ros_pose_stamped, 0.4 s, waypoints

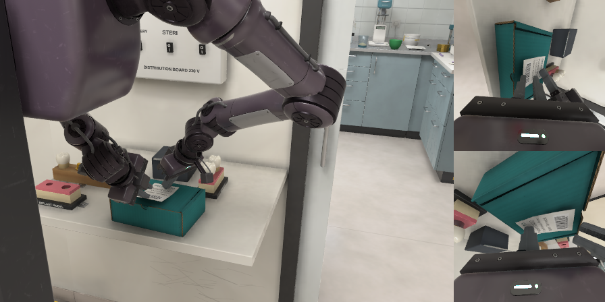R 449 -12 86, 23 53 -82, -92 39 0, 0. L 358 4 107, 74 -3 -67, 67 -3 74, 14. Base. Camera -463 -454 582, 89 27 -37, 30 -95 2
right_pose: {position: {x: 0.4489, y: -0.0120, z: 0.0858}, orientation: {x: -0.528, y: 0.793, z: 0.167, w: 0.254}}
right_gripper: {position: 0.0000}
left_pose: {position: {x: 0.3579, y: 0.0036, z: 0.1065}, orientation: {x: 0.660, y: 0.632, z: 0.281, w: 0.293}}
left_gripper: {position: 0.0140}
base: {forward: 0.0000, left: 0.0000, turn_left: 0.000}

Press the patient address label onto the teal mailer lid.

right_pose: {position: {x: 0.4179, y: -0.0105, z: 0.0865}, orientation: {x: -0.529, y: 0.794, z: 0.165, w: 0.249}}
left_pose: {position: {x: 0.3457, y: 0.0839, z: 0.1462}, orientation: {x: 0.570, y: 0.713, z: 0.318, w: 0.255}}
left_gripper: {position: 0.0540}
base: {forward: 0.0004, left: -0.0002, turn_left: 0.000}
